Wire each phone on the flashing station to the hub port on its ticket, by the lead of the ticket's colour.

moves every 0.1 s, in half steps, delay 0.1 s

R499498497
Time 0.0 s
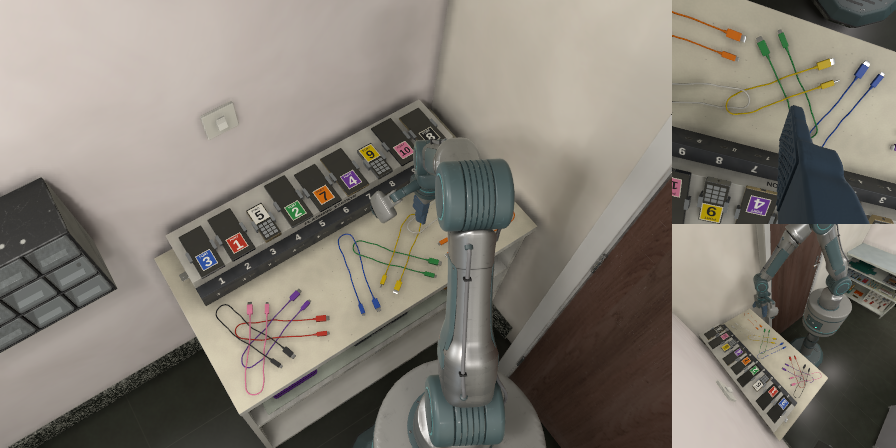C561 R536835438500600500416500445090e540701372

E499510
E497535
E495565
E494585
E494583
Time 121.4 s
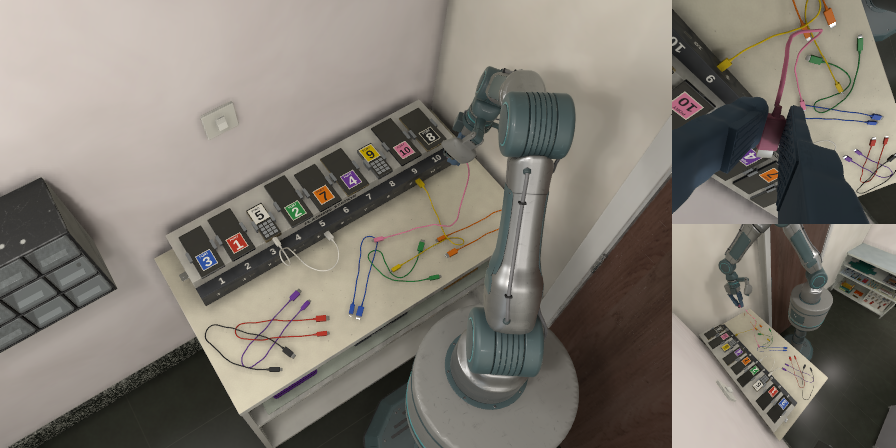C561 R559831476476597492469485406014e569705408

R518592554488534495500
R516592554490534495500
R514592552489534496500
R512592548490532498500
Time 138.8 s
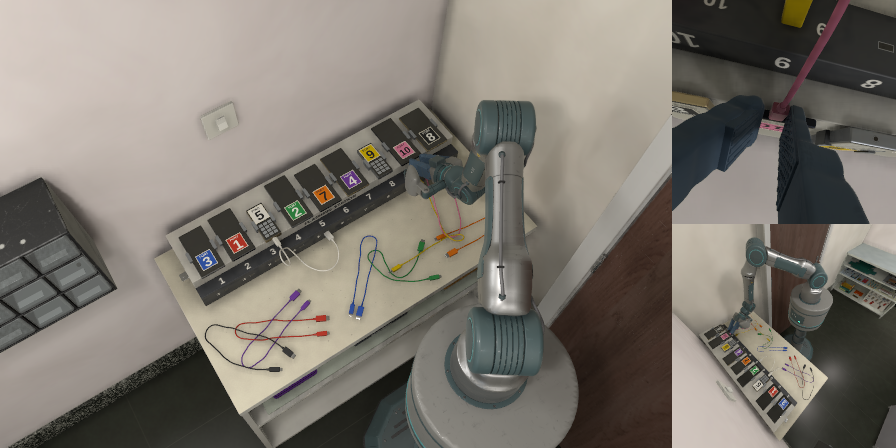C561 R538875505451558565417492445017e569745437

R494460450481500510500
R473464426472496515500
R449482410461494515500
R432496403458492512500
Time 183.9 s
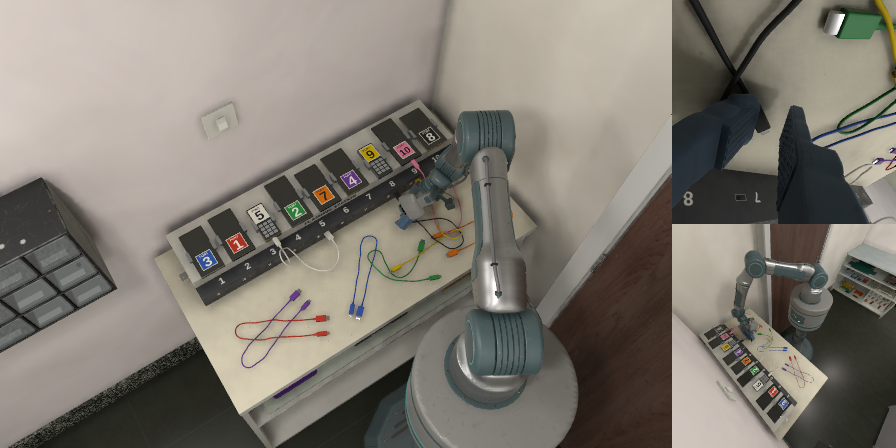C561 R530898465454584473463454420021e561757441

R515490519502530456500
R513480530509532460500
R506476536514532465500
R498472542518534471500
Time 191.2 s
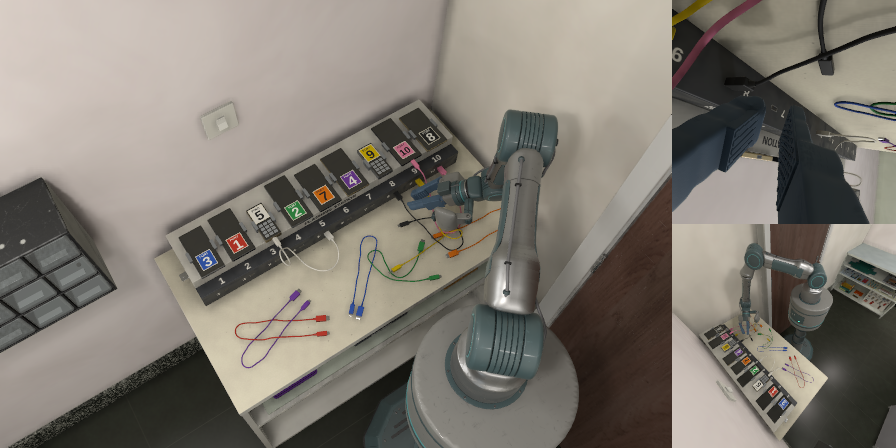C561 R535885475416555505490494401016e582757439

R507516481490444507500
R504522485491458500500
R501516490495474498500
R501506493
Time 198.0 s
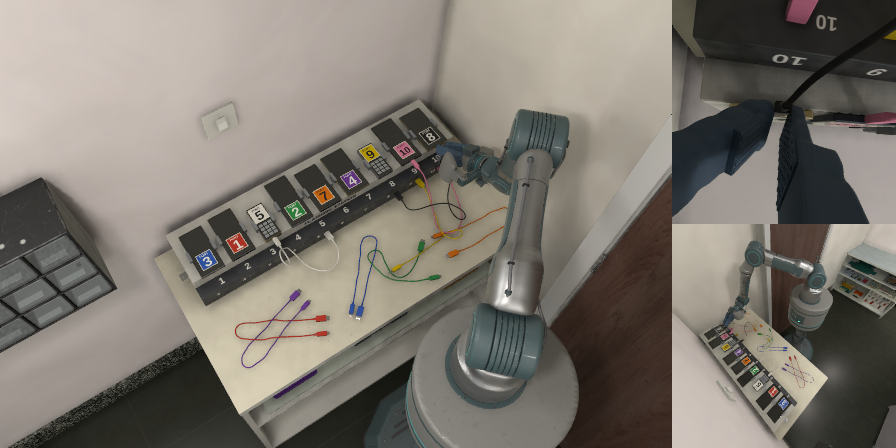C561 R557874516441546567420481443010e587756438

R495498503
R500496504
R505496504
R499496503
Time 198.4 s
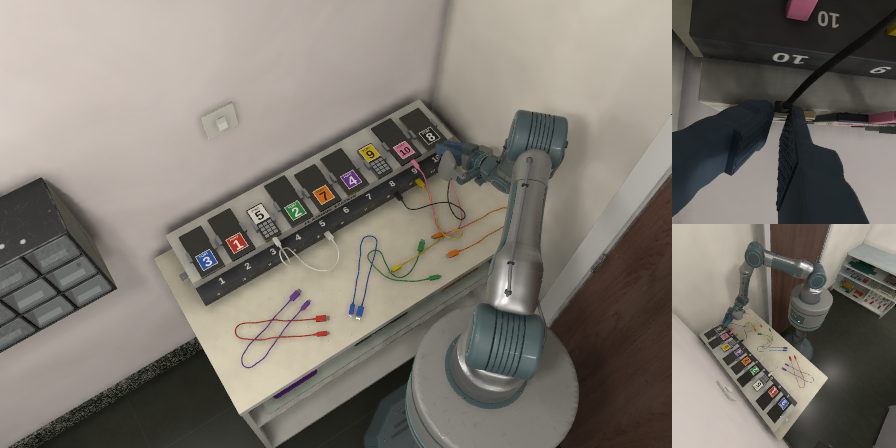C561 R557874518441545566421480443010e587756438

R496496500
R493496504499502503500
R493496507498500504500
R492496510497500507500
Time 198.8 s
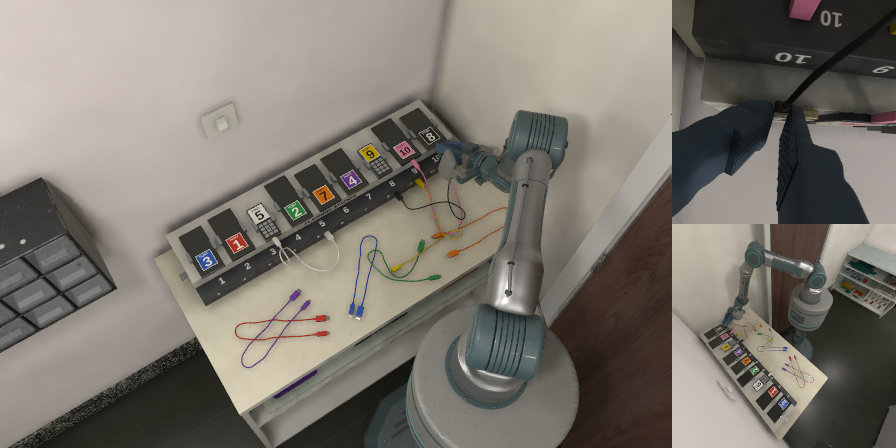C561 R557874518441545567420479443010e587757438

R490496514497500507500
R488496518499500503500
R485496520505500497500
R485494517508500494500
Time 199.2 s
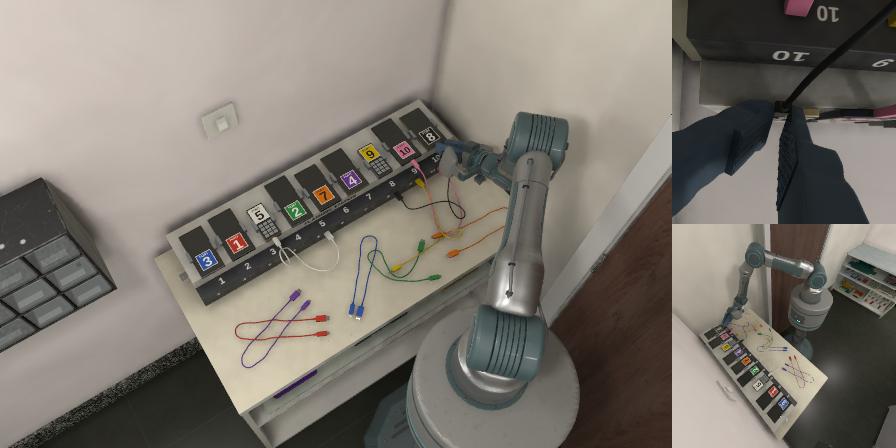C561 R556874519439546565421475444010e586757438

R485494514509500492500
R488496514
R490498515506498499500
R495498507
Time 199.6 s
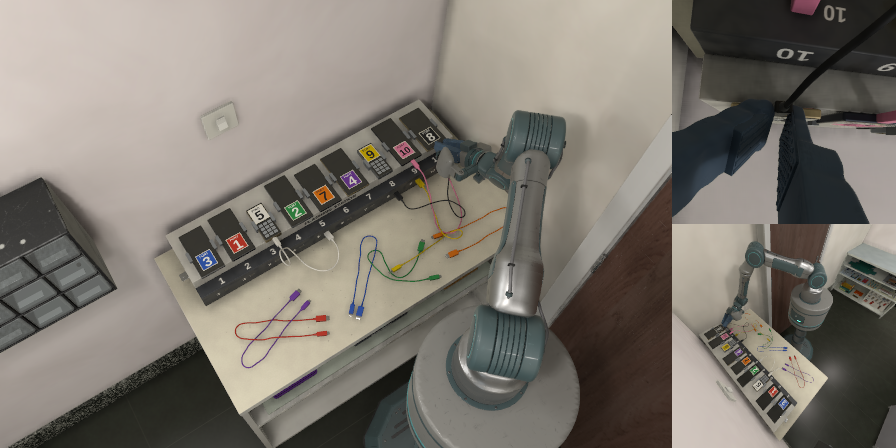C561 R556874519442547566420480444010e585756438

R499496498
R502496495
R501496493
R501496493
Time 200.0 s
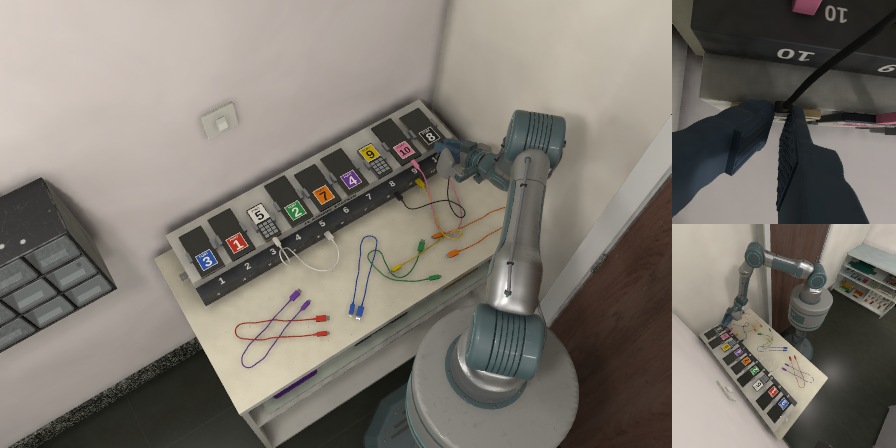C561 R556874519441546567420481443010e586756438

hold
hold
R500496493500500500510
R500496493500500500507
hold
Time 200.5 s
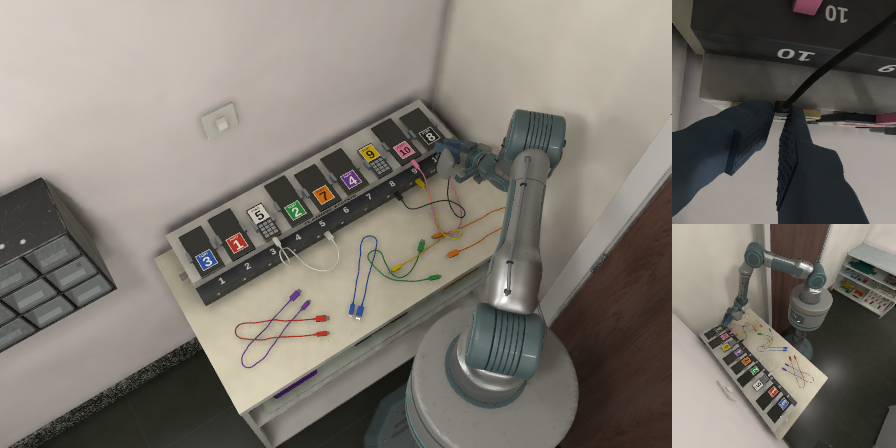C561 R556874519441545567420481443011e586756438

hold
hold
R498498497
R503492493501500497503
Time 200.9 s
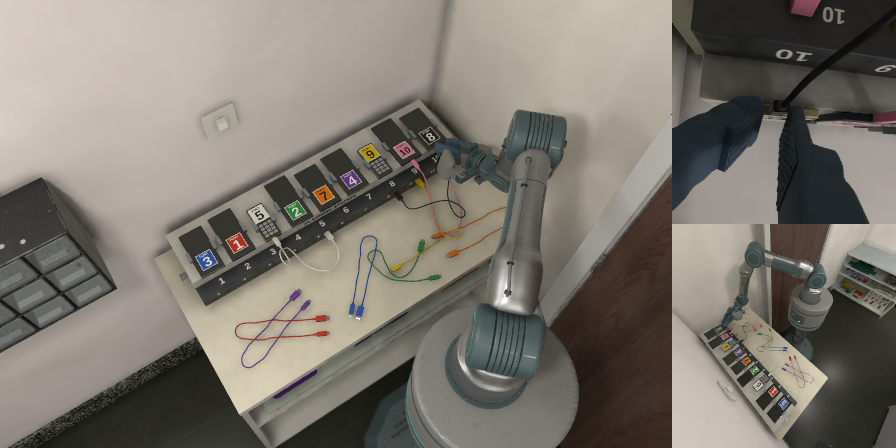C561 R556874518441546567420481443017e586756438

R513480490503500489500
R522468478504500475500
R528462459503498457500
R523468440500494443500
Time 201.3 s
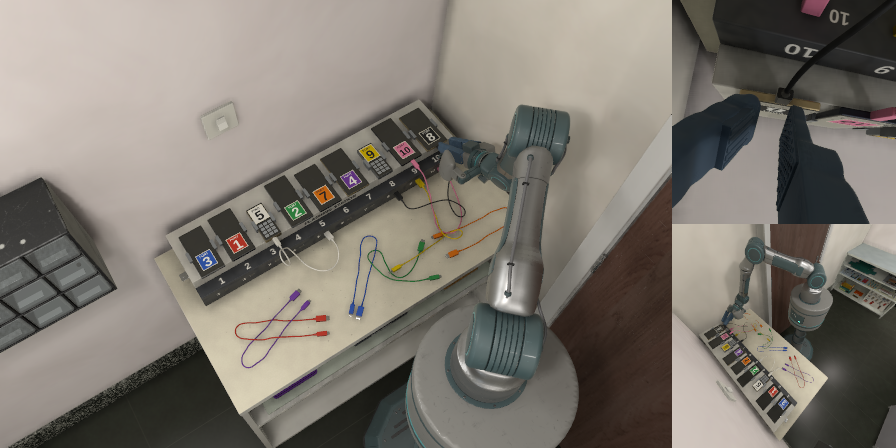C561 R558872517445549568419488443020e586751437

R513486428497486437500
R507500422492478433500
R505506422487474434500
R503504419485470437500
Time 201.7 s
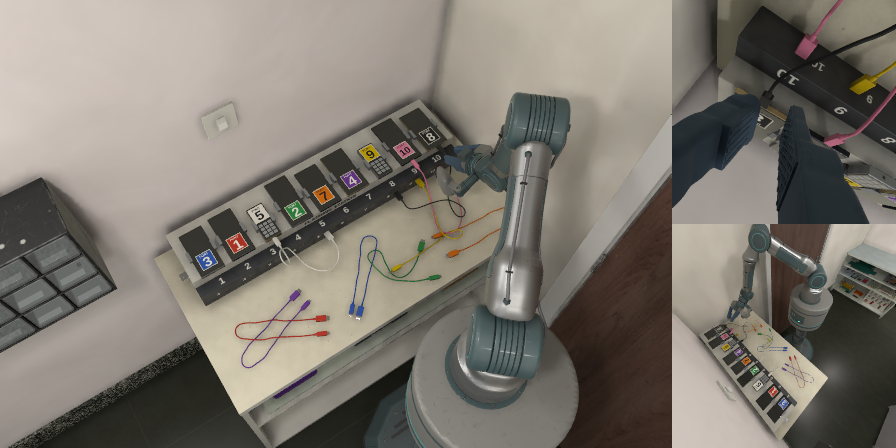C561 R563868502467572562430525434020e580733430

R503506418480464441500
R503504417477460446500
R503504416475458450500
R501504413472456453500
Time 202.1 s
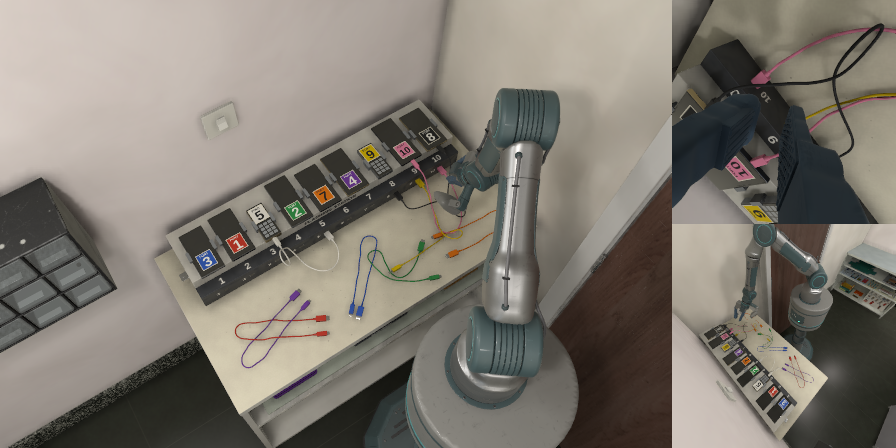C561 R564869486486588545462537415020e571723425

R501504412466454459500
R501502420467456465500
R503502432471462473500
R500504440475468480500
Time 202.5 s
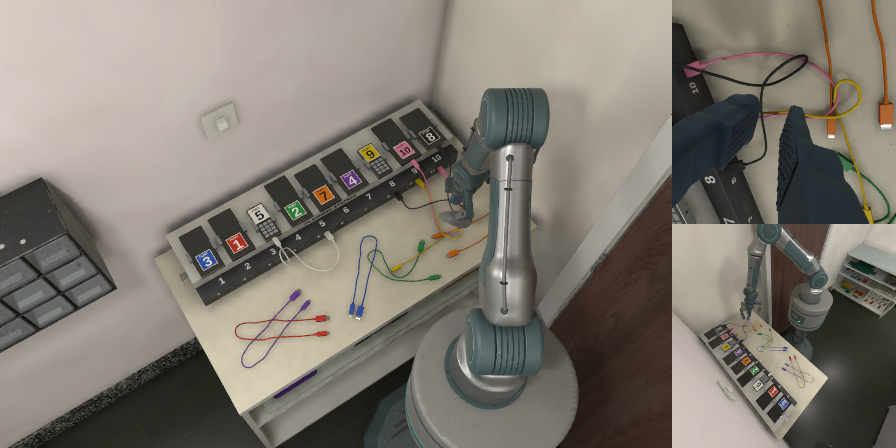C561 R564870470500597524500524403020e565718421

R501504442474470483500
R500504431466462485500
R500508423458456486500
R499528430454458493500
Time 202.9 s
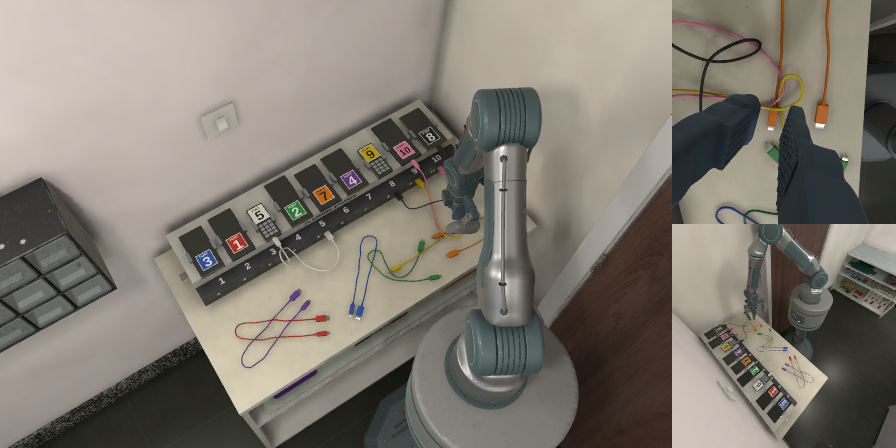C561 R565871457509600504527501404020e561717420

R499546449457464497500
R501548475470476500500
R500534489483488500500
R500514494493496501500
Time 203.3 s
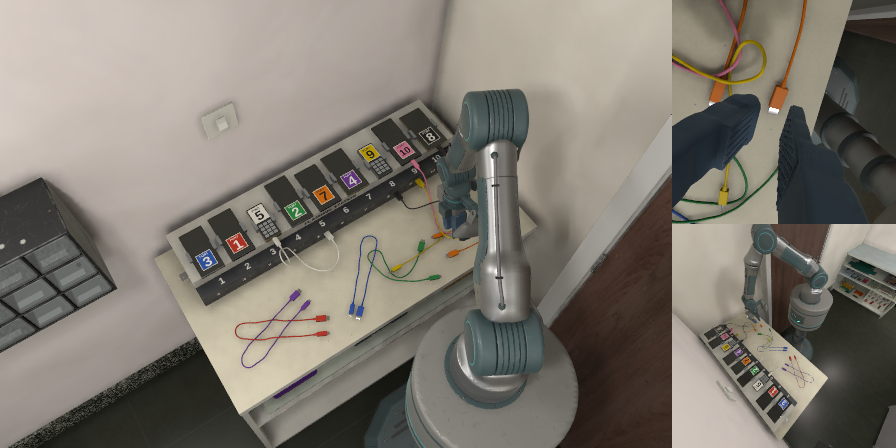C561 R565880449512597481547477415020e559726427

R500502496
hold
hold
R502508496501502498500
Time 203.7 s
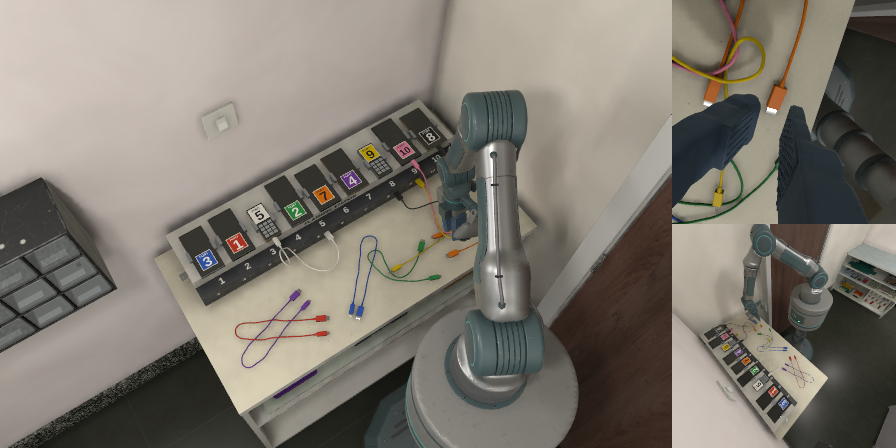C561 R565881448512597479548475416020e559728429

R503520493501504498500
R505536487500506500500
R507546483502510501500
R509552482502512501500
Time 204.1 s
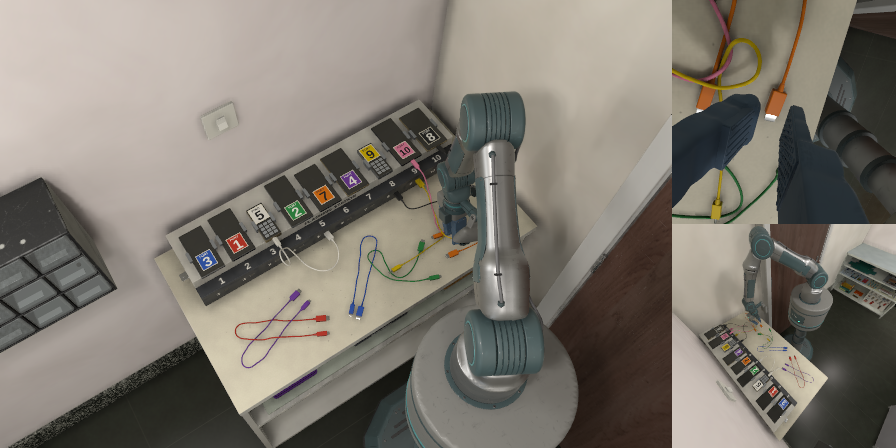C561 R566887447512597478545475414020e559732431

R509550482500510500500
R508546484500506500500
R504540487500504500500
R503528490
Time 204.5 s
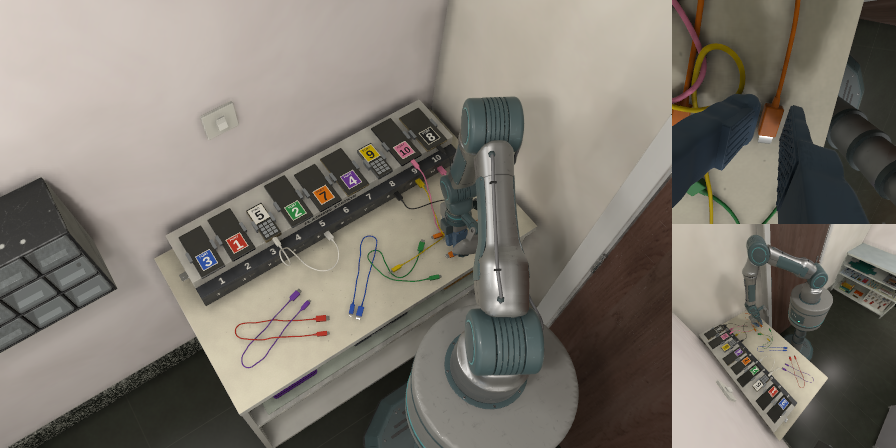C561 R567897444510597478539475411020e561740435

R499518496
R498510499502500501500
R498506499
R500502500
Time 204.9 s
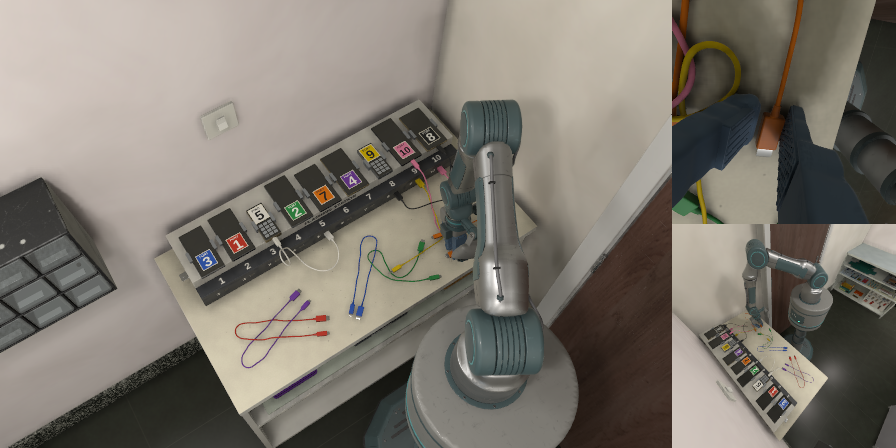C561 R567901443510597478539476411019e562745437

hold
hold
R501502498500500500496
hold
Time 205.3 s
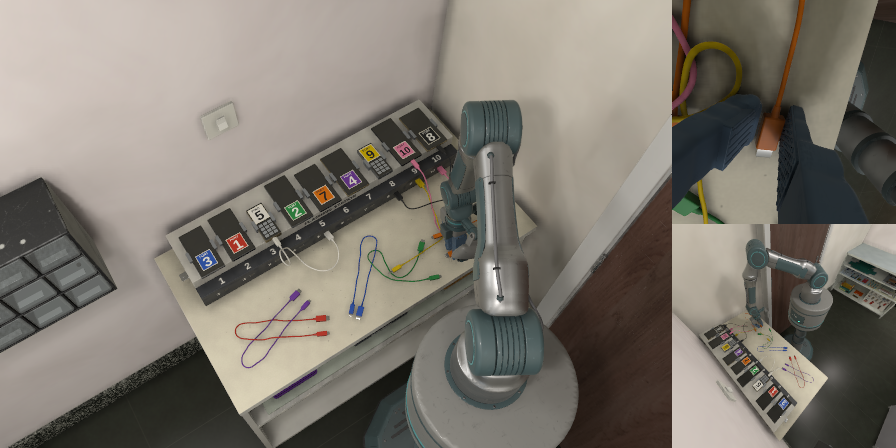C561 R567901443510597478539476411019e562745437

hold
hold
R501502498501500498496
R501504498
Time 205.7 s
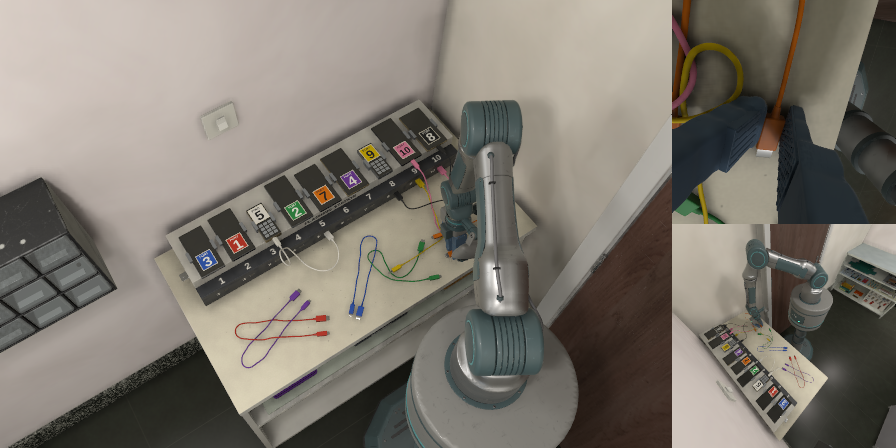C561 R567901443509597478539476411015e562745437

R501504498500500500493
hold
hold
hold
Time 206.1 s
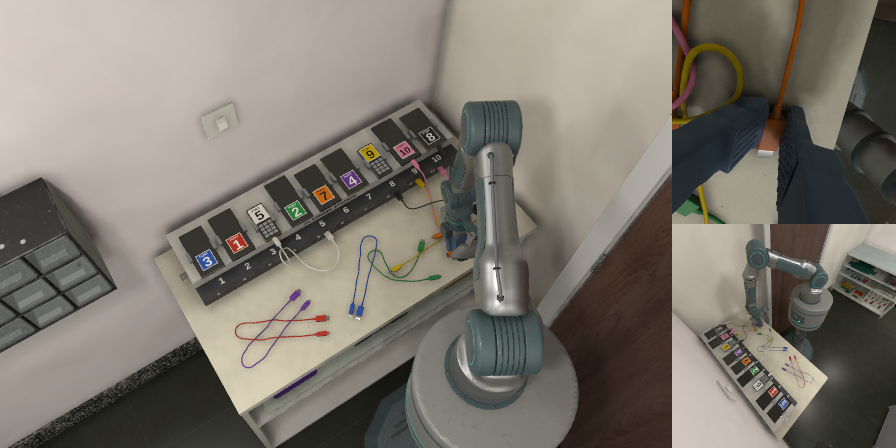C561 R567901443510597477539475411014e562745437

hold
R501502498
R501496498
R501486498
R499476496
R499468496
R499470497
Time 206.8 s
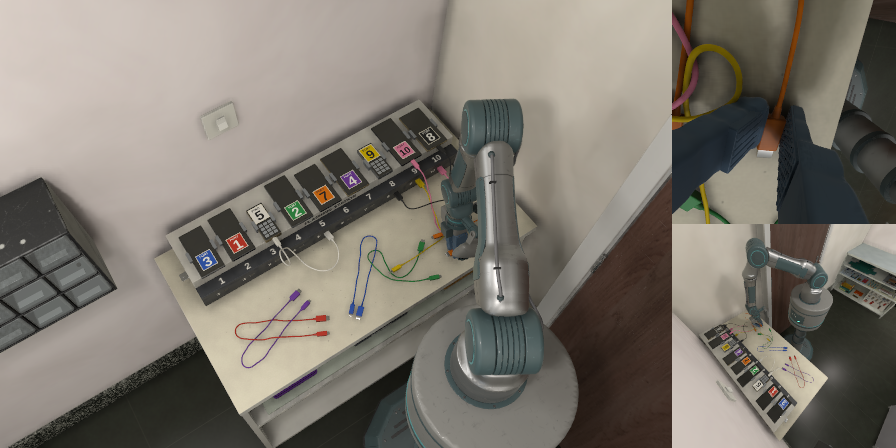C561 R567899444510597478539476411014e562743436

R499480497
hold
R501496498
hold
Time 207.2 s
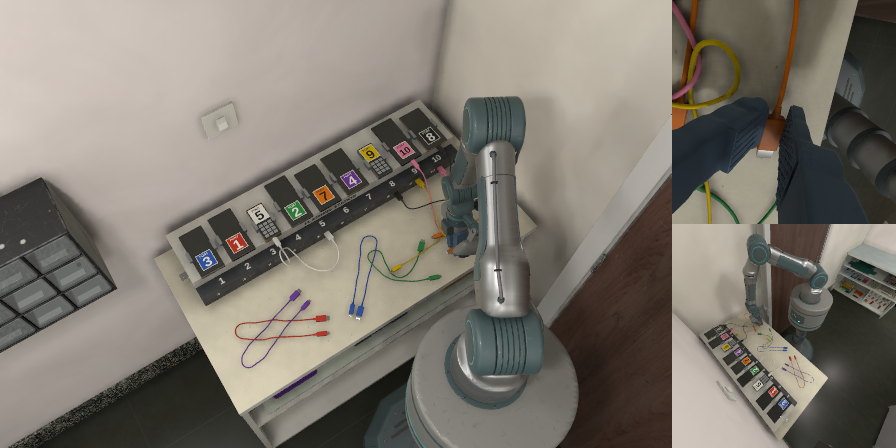C561 R567896443510597478539476411014e562740435

hold
R499498497
R499494497
R501486498
R504474499500502500500
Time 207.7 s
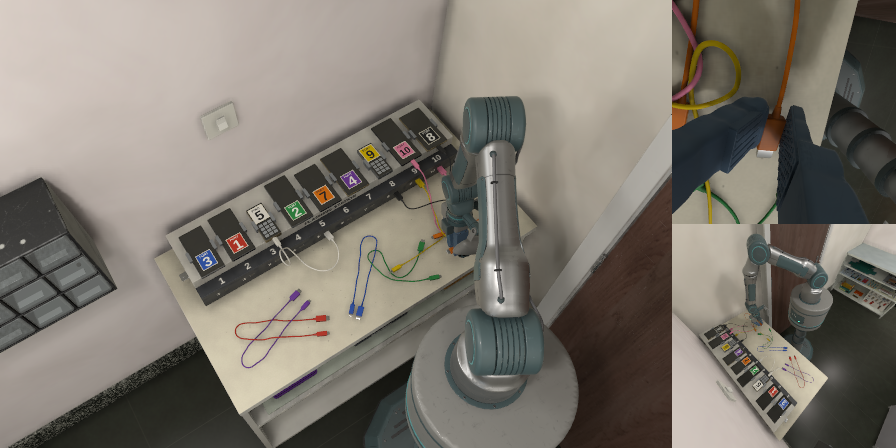C561 R567895444510597477539476411014e562739435

R508464502500504500500
R509454505502504501500
R511446505502504501500
R513438504500504500500
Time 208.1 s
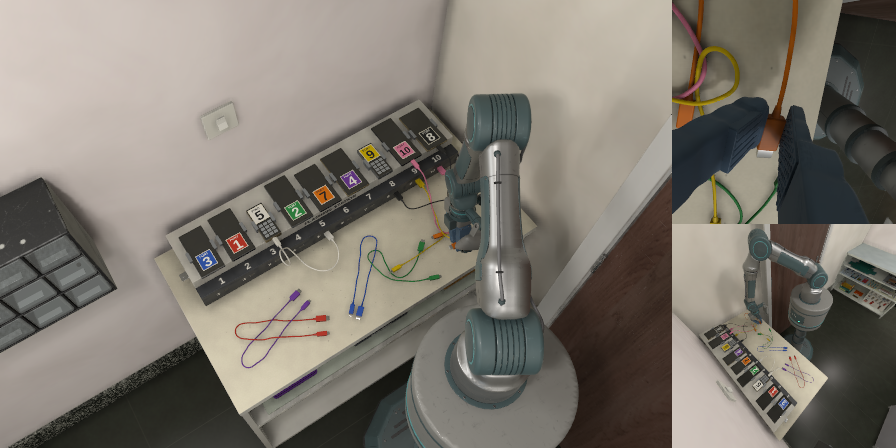C561 R569889445509597478537476410014e563734432

R515430506500506500500
R516418509500506500500
R518408511502508501500
R519398513502508500500
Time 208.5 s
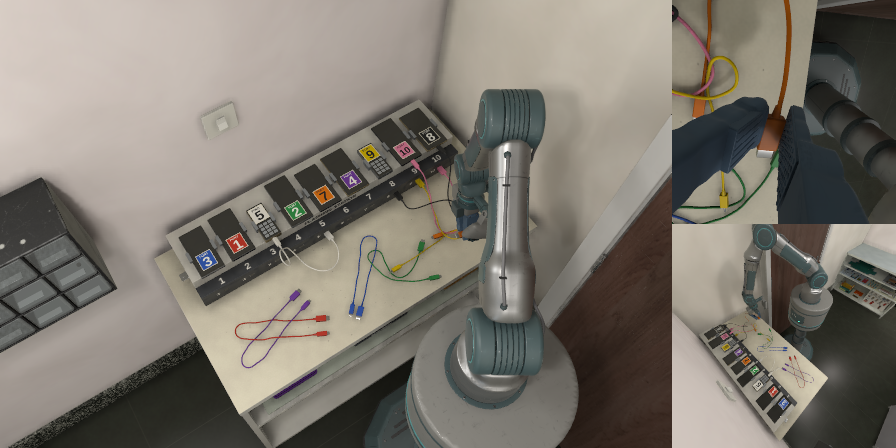C561 R572875447508597478534477409014e566723425

R521390515502510500500
R520386519500510500500
R521386519500510500500
R519386520500510500500
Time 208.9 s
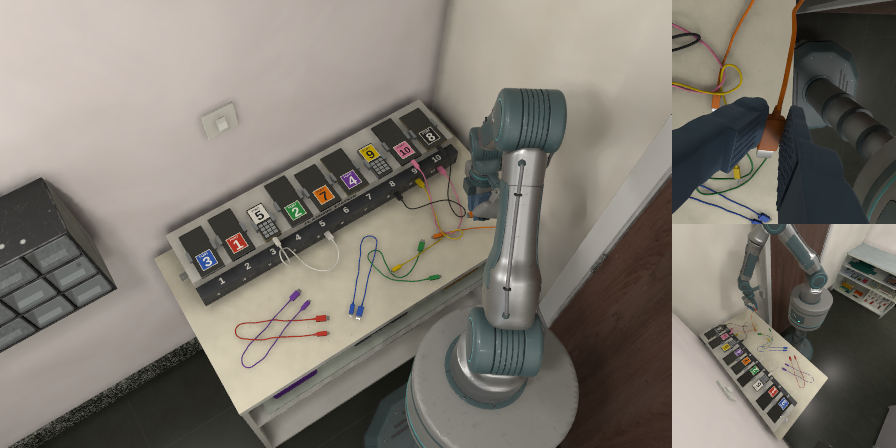C561 R576853450506598479528479406014e569709412

R517384519502510500500
R517384521502510500500
R517386521502510500500
R516386520500508500500
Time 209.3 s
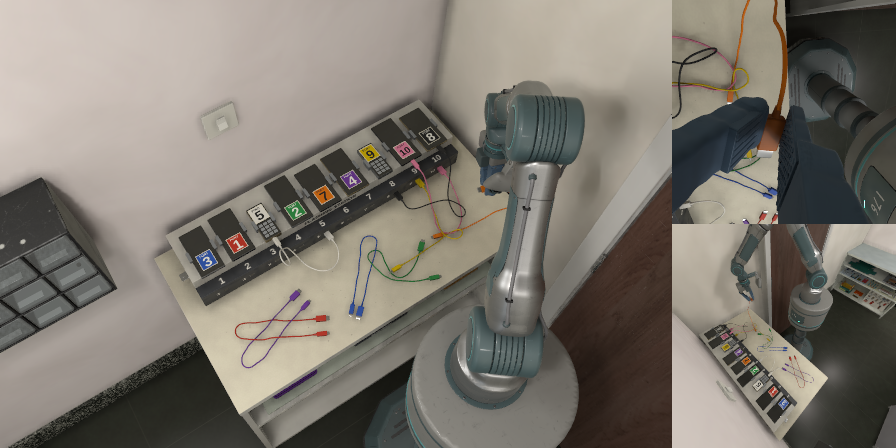C561 R580830455504598480521480404014e570698400

R514386522500508500500
R512388521502510500500
R510392521502510500500
R509402519502508500500
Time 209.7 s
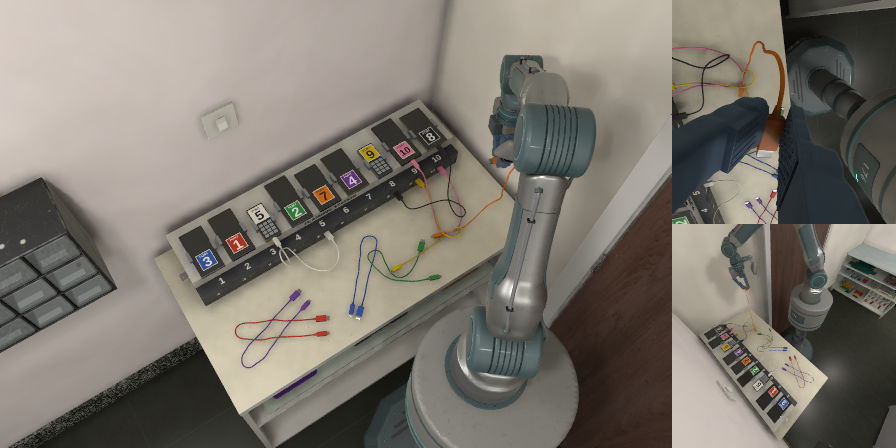C561 R583807460502598481515481403014e570693391

R509416516500506500500
R507428514500506500500
R508436510500506500500
R506442508502506500500
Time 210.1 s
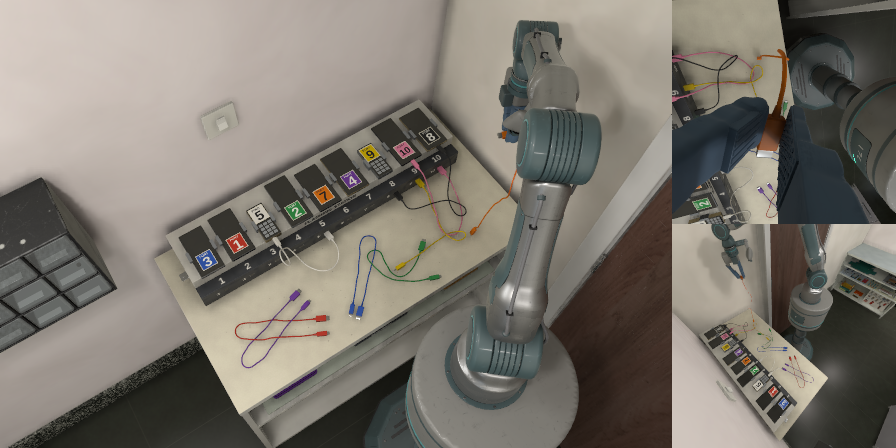C561 R585789464501598482510482402014e570691387

R504448506
R504458504500504500500
R502472504
R500486502
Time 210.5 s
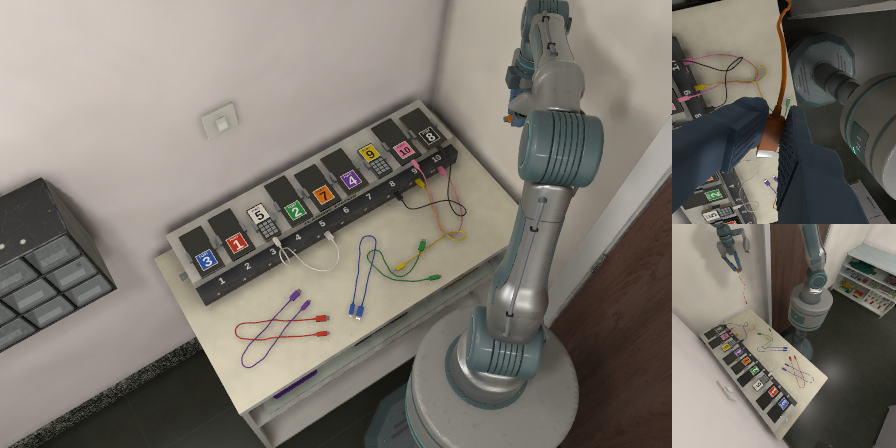C561 R586778466501598482507482402014e571691386

R500494498
hold
hold
hold
